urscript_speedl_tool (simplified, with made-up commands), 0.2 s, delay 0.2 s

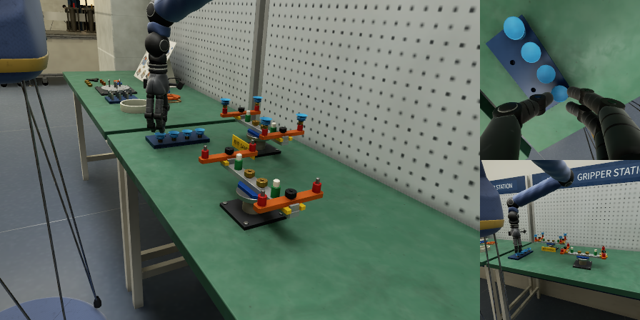R -252 369 1174, 1 100 0, -12 0 -99, 23, tips 0 -24 177, 15 22 178, -15 22 178. Base. Camera 446, 2 38 92, 100 -6 0

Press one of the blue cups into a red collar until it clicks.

speedl(in_tool([0.002, 0.003, 0.018, 0.00, 0.00, 0.00]), a=5)
rq_move(216)
set_thumb([0.000, 0.000, 0.000])
set_index([0.000, 0.000, 0.000])
set_middle([0.000, 0.000, 0.000])
set_base([0.000, 0.000, 0.00])
